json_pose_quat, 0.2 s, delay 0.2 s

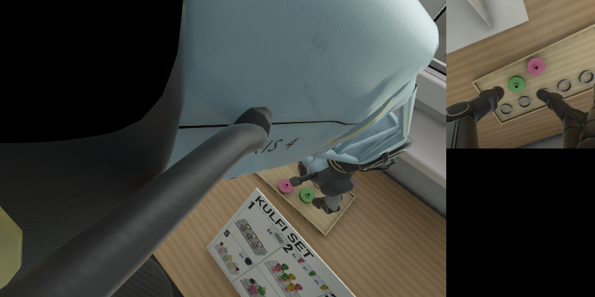R 680 -484 90, 0 1 -100, 75 66 1, 59, tips 0 -42 176, 30 124 157, 0 40 178, -30 124 157. Base. Camera 422 -352 689, 39 20 -90, 43 -90 -2
{"arm": {"position": [0.680, -0.484, 0.090], "rotation": [0.003, -0.412, -0.911, -0.005], "gripper": 0.059, "thumb": [0.000, -0.042, 0.176], "index": [0.030, 0.124, 0.157], "middle": [0.000, 0.040, 0.178], "ring": [-0.030, 0.124, 0.157]}, "base": [0.000, 0.000, 0.000]}

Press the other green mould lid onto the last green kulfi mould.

{"arm": {"position": [0.681, -0.497, 0.059], "rotation": [-0.001, -0.407, -0.914, 0.001], "middle": [0.000, 0.041, 0.178], "ring": [-0.030, 0.124, 0.158]}}
